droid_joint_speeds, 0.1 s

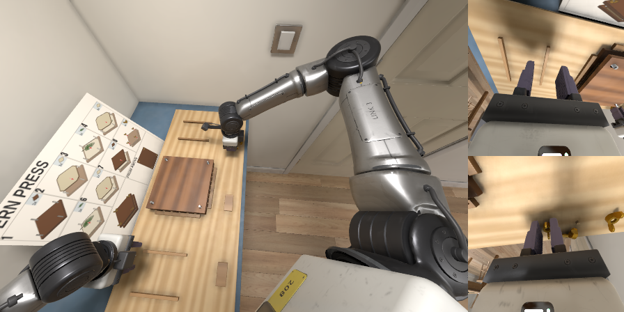R joints 102 47 -125 109 89 -63 14, 483 -258 49, 0 0 -100, 71 -70 0, 17. L joints 93 52 -102 135 84 -82 129, 363 193 113, 0 0 -100, 71 -71 0, 40. Torso joints 293. Base. Camera 210 -42 603, 36 -31 -88, -65 -76 0

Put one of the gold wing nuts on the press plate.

[-0.03, -0.01, 0.00, -0.01, -0.02, 0.02, 0.01, 0.82, 0.00, 0.00, 0.00, 0.00, 0.00, 0.00, 0.00, 0.57, 0.000, 0.000, 0.000, 0.00]
